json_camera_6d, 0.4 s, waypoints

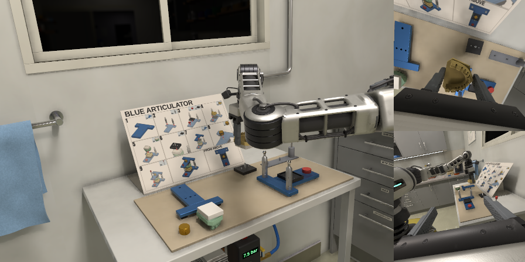R 647 -137 1034, -90 31 -30, -39 -28 88, 110. L 160 24 995, 3 92 38, 85 -23 47, 62. Base. Camera 474, -8 -96 -28
{"right": {"position": [0.647, -0.137, 1.034], "rotation": [-0.188, -0.907, -0.376, -0.393, -0.281, 0.875], "gripper": 0.110}, "left": {"position": [0.160, 0.024, 0.995], "rotation": [-0.523, -0.311, 0.794, 0.852, -0.228, 0.472], "gripper": 0.062}, "base": [0.000, 0.000, 0.000]}

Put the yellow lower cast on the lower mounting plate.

{"right": {"position": [0.647, -0.137, 1.033], "rotation": [-0.188, -0.907, -0.377, -0.393, -0.282, 0.875], "gripper": 0.110}, "left": {"position": [0.277, 0.035, 0.980], "rotation": [-0.492, -0.286, 0.822, 0.867, -0.252, 0.431], "gripper": 0.052}, "base": [0.000, 0.000, 0.000]}
